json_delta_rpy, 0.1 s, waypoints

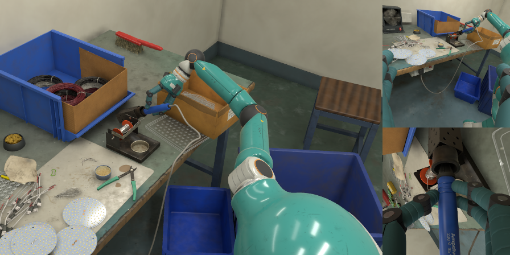R 248 -752 134, 67 14 -73, -73 -6 -68, 15, tips 0 -16 144, 12 15 146, -12 17 146. L 359 120 294, 9 -99 -13, -99 -11 11, 126, tips 0 75 145, 12 -74 147, -12 -74 147. Camera 533 622 1137, -24 -75 -61, -97 25 8

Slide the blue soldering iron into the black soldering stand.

{"right": {"position": {"x": 0.2, "y": 0.3, "z": -0.5}, "rotation": {"roll": 0.4, "pitch": 0.0, "yaw": 0.2}, "grip": 0.00, "thumb": {"thumb_x": 0.0, "thumb_y": 16.1, "thumb_z": -6.7}, "index": {"index_x": 0.0, "index_y": -12.5, "index_z": -4.5}, "middle": {"middle_x": 0.0, "middle_y": -17.9, "middle_z": -8.0}}, "left": {"position": {"x": 0.1, "y": 0.1, "z": 0.0}}}
